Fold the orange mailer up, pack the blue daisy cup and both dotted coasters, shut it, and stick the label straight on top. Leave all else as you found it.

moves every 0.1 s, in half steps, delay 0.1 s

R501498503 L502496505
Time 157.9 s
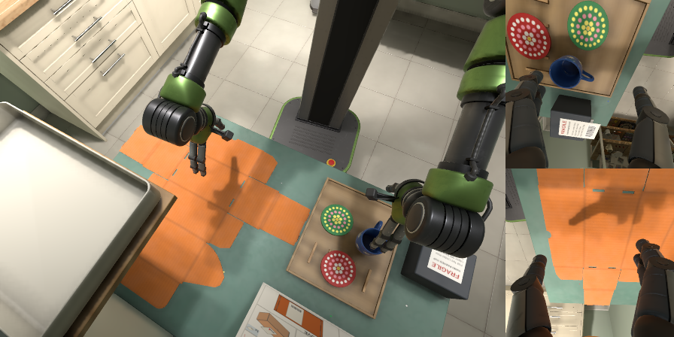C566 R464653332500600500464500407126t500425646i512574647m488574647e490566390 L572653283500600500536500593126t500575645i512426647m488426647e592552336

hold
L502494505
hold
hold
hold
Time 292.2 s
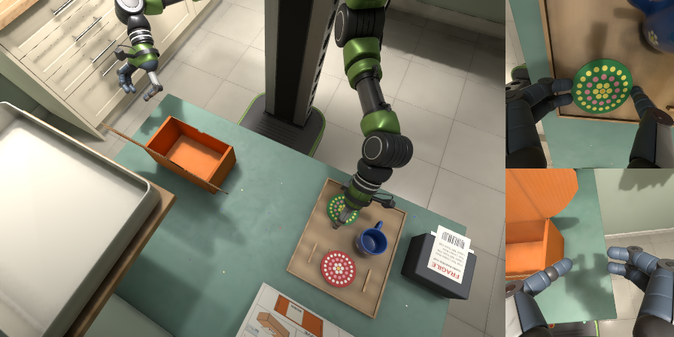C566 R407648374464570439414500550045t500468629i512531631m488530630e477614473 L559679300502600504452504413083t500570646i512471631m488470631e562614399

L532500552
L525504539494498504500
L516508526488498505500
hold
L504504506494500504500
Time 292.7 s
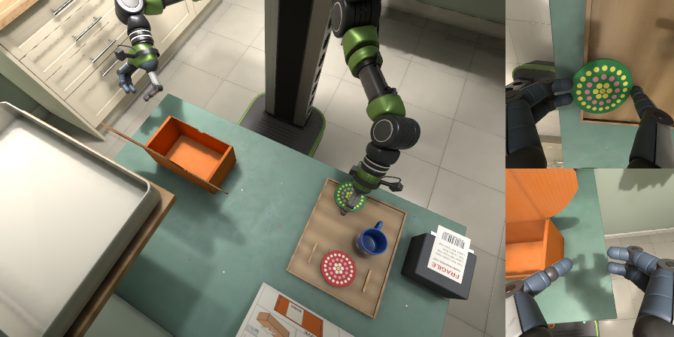C566 R407648374464570439414500550045t500468629i512531631m488530630e477614473 L565680309500600500453501412083t500570646i512471631m488470631e561615409

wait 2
Lt500494502i500503499m500502499
Lt500495501i500502499
Lt500499501i500501500m500501500
Lt500501500i500499500m500499500
Lt500502500i500498500m500498500
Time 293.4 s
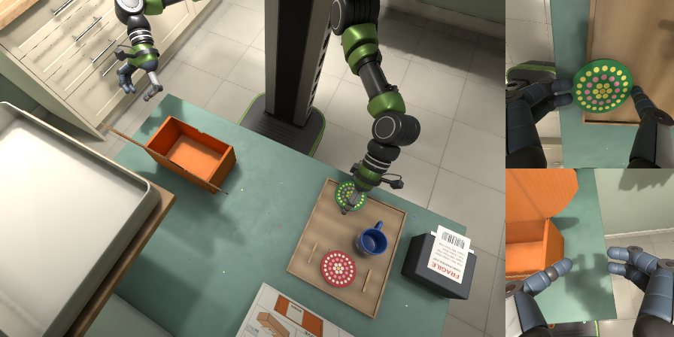C566 R407648374464570439414500550045t500468629i512531631m488530630e477614473 L565681309499600498453497412083t500570645i512470631m488470631e561615411

Lt500503500i500496502m500496502
Lt500504500i500495504m500495505
Li500482515m500482515
Lt500502500i500465514m500465514
Li500472510m500472509
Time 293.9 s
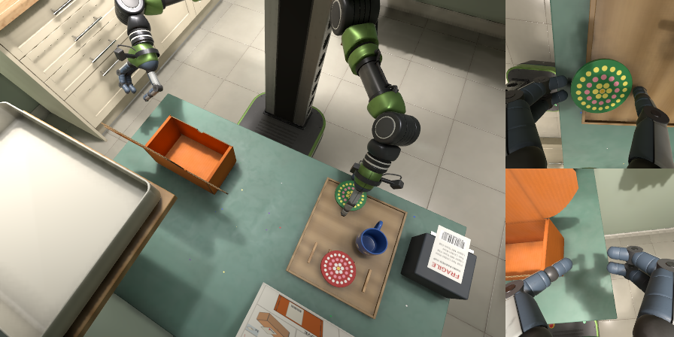C566 R407648374464570439414500550045t500468629i512531631m488530630e477614473 L565681309499600498453497412102t500575645i512456642m488456642e561615411

Lt500501500
Li500492500m500492500
hold
L501498503t500499500
L501490503
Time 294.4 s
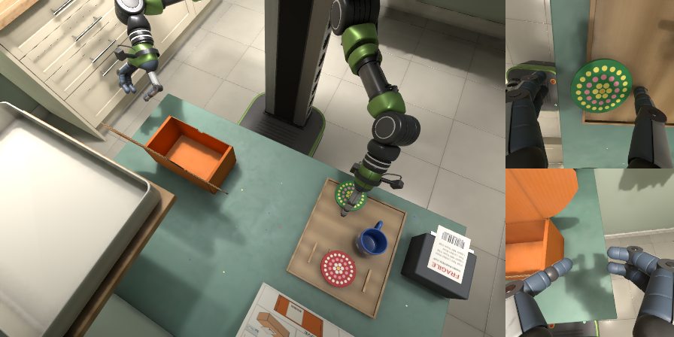C566 R407648374464570439414500550045t500468629i512531631m488530630e477614473 L565681309499600498453497412126t500576645i512430647m488429647e561615411

L500480504
L501462503501502498500
L499452502499508497500
L499456497497528496500
L497470496496552496500
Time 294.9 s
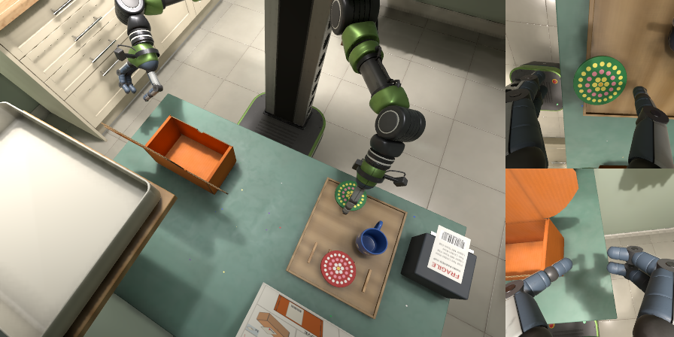C566 R407648374464570439414500550045t500468629i512531631m488530630e477614473 L565675309500600498451498413126t500575645i512429647m488429647e561615411

L496482494495568493500
L496486494493576492500
L496486494493576492500
L496486496495576493500
L496484496495576493500t500499500
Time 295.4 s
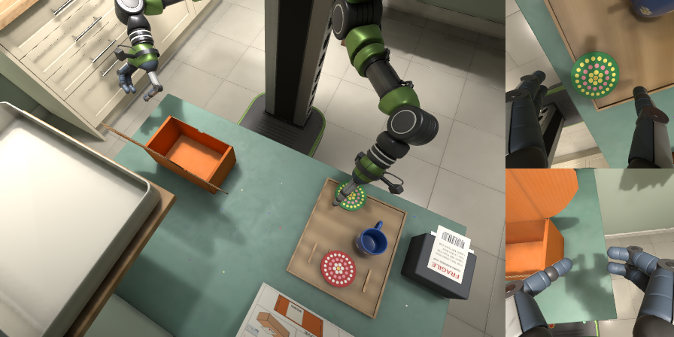C566 R407648374464570439414500550045t500468629i512531631m488530630e477614473 L565671308503600492415498448126t500575645i512429647m488429647e562615407

L496486496495576493500t500497500
L496486494493576492500
L498486495493576492500
L496486494493576492500
L497486496496576491500
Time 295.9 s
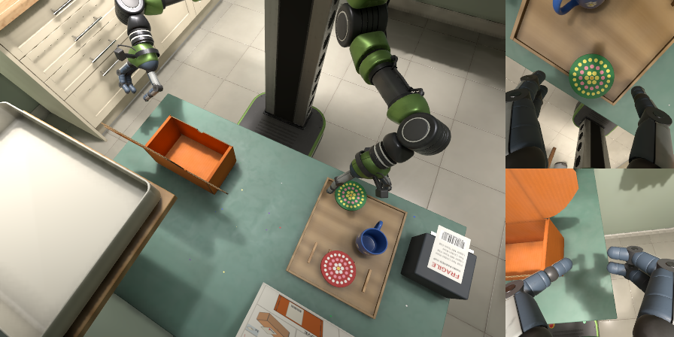C566 R407648374464570439414500550045t500468629i512531631m488530630e477614473 L564668306503599485400503502126t500572646i512429647m488429647e563615400

L496486496496576491500
L497486496495572493500
L497490496496550496500
L498494499499526497500
hold
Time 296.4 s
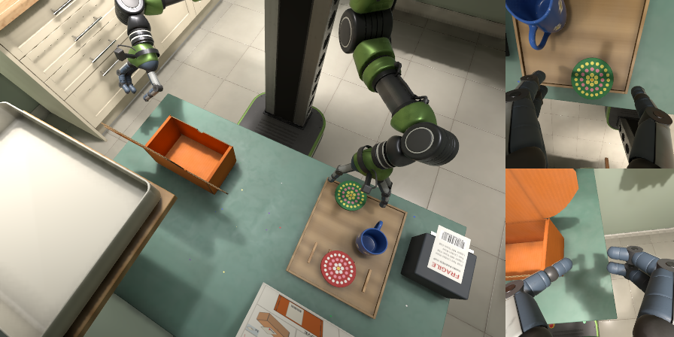C566 R407648374464570439414500550045t500468629i512531631m488530630e477614473 L563666305500598481413509549126t500572646i512429647m488429647e564613393

hold
hold
L501508503503500499500t500496500i500503500m500503500
L501518503507500499500t500488500i500511500m500511500
L501524503511500501500t500488500i500511500
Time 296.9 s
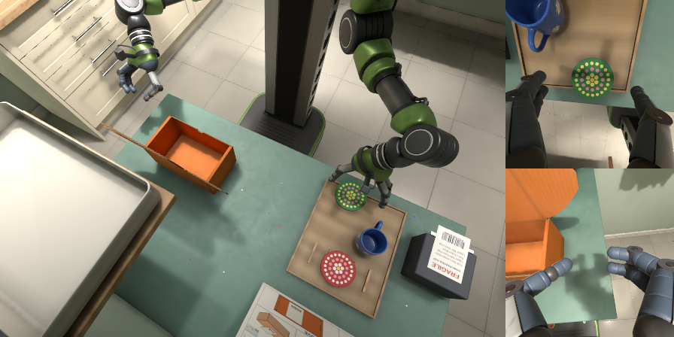C566 R407648374464570439414500550045t500468629i512531631m488530630e477614473 L563666305500598482414509550122t500570646i512431647m488431647e564613392

L501526503513500500500t500490499i500510499m500510499
L501526503513500500500t500496500i500502500m500502500
L501526503512500499500t500484501i500511501m500512501
L501526503512500499500t500496500i500502500m500502500
L501526503512498499500t500487500i500510500m500510500
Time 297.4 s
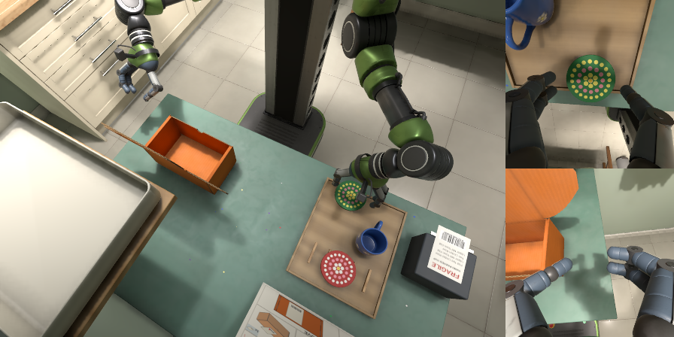C566 R407648374464570439414500550045t500468629i512531631m488530630e477614473 L563672305500600491414505551089t500551646i512446648m488446648e565612387

L499526502509500500500t500507499i500497499m500497499
L499528502507500499500
L500528500507500499500
L501528503t500504500
L501520503504500500500
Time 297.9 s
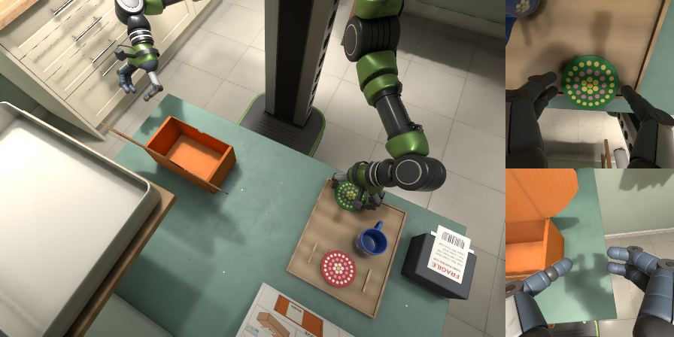C566 R407648374464570439414500550045t500468629i512531631m488530630e477614473 L563679306501600498414502551095t500556645i512445647m488445647e565611383

Li500499500
hold
Lm500499500
hold
Lt500496500i500504500m500504500
Lt500489500i500511500m500511500
Lt500496500i500504500m500504500
Lt500490501i500507501m500507501
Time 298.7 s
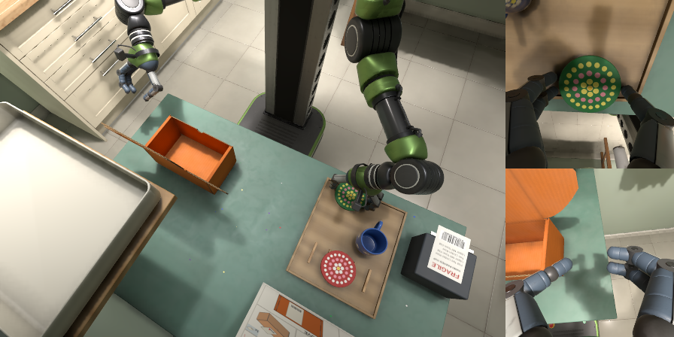C566 R407648374464570439414500550045t500468629i512531631m488530630e477614473 L563680306501600500414501551091t500555645i512447646m488447646e565611381

Lt500487500i500510500m500509500
Lm500510500
L499502502t500488500i500510500m500510500
L499492502t500488500i500511500m500510500
L499478502496500500500
L501444503484500501500
L502412505470500501500
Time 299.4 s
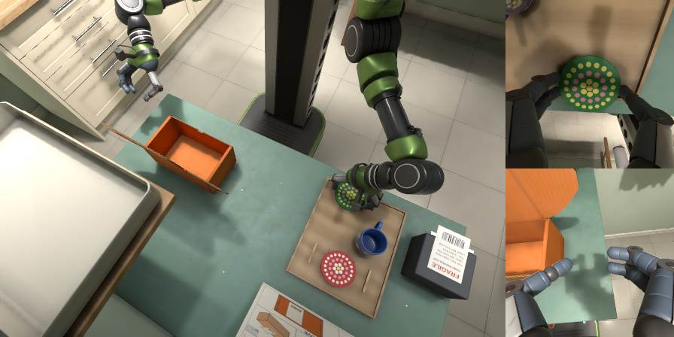C566 R407648374464570439414500550045t500468629i512531631m488530630e477614473 L563679306501600499414501551083t500551645i512450647m488451647e565611382

L500392509462500501500
L500392509461500503500
L499422506472500502500
hold
L500488500496500500500
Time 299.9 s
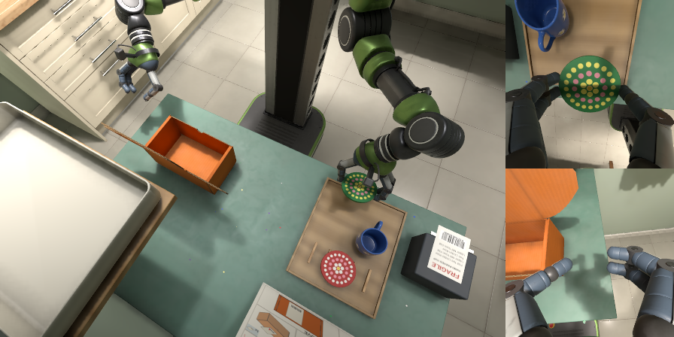C566 R407648374464570438414500550045t500468629i512531631m488530630e477614473 L563659306499597476414512550083t500551645i512451647m488451647e564614395

hold
hold
L455492509498500504500
L410486515499500506500
L372482519498500508500
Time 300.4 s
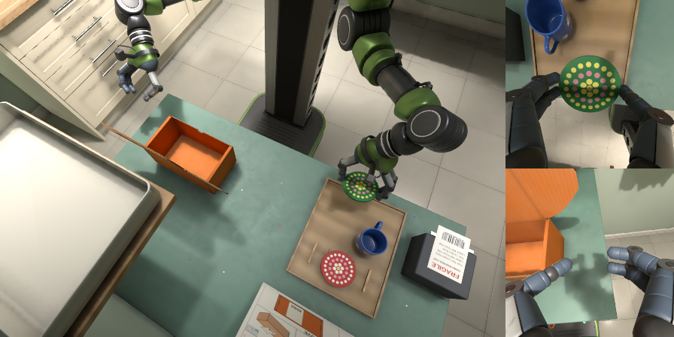C566 R407648374464570439414500550045t500468629i512531631m488530630e477614473 L562658306499596474414513549083t500551645i512450647m488451647e563614396

L363480519498500508500
L364482517499502511500
L364480517498502513500
L366482518498502513500
L363480519498500513500
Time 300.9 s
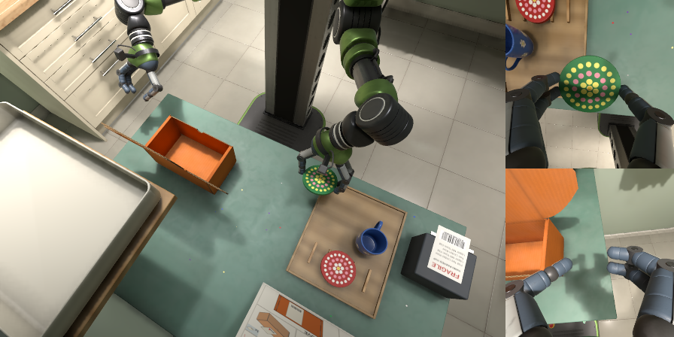C566 R407648374464570439414500550045t500468629i512531631m488530630e477614473 L534654310493596473414508550083t500551645i512451647m488451647e560615400

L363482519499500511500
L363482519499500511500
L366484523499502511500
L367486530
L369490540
